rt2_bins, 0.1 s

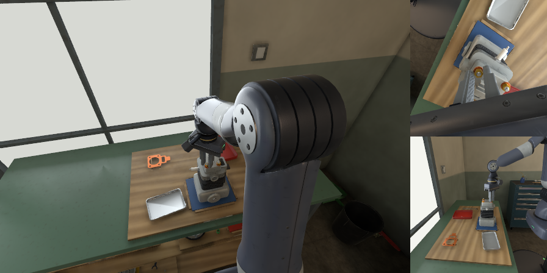R 467 17 236, -1 0 -100, 66 76 0, 18. Base. Camera 23 133 758, 73 -18 -65, -24 -97 0

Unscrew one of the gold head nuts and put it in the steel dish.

0 128 128 128 127 129 87 213 128 128 128
